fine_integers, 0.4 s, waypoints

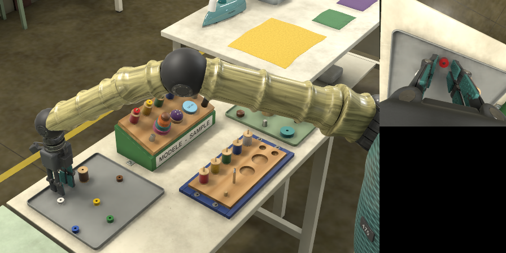R 895 -553 28, -1 0 -100, -72 -69 1, 32. Base. Camera 794 785 1204, -18 -78 -60, -98 22 0
89501,-55287,2843,28860,-12347,-120,3191,0,0,0

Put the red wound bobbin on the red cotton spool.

89509,-55354,2483,28859,-12298,-63,3190,-7,5,-2
